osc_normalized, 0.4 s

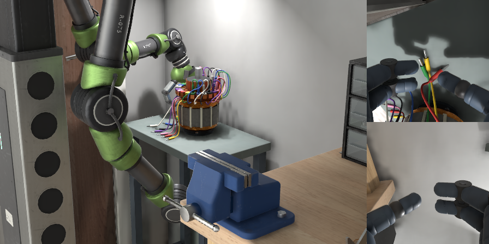R 392 -283 -2, 100 7 0, -7 100 1, 14, tips 0 -16 130, 12 15 131, -12 15 131. L 566 324 40, -23 -7 -97, 91 -37 -19, 22, tips 0 20 129, 12 -19 131, -12 -19 130. Base. Camera -619 -1354 672, 55 77 -32, 81 -59 -1

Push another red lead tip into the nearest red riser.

[-0.002, 0.000, 0.001, 0.000, 0.000, 0.000, 0.77, 0.000, 0.000, 0.000, 0.000, 0.000, 0.000, 0.000, 0.000, 0.000, -0.006, 0.000, -0.002, -0.008, 0.027, -0.008, 0.65, 0.000, 0.000, 0.000, 0.000, 0.000, 0.000, 0.000, 0.000, 0.000, 0.000, 0.000, 0.000]
